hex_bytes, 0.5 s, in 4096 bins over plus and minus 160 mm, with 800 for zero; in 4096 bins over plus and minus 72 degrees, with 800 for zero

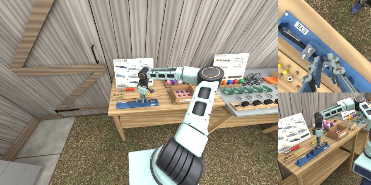R 34 644 520, 0 100 1, -46 0 -89, 17. Base. Camera 725, 0 73 69, 100 0 0

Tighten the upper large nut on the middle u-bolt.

7CD8557FE8037F6E26EED800800800
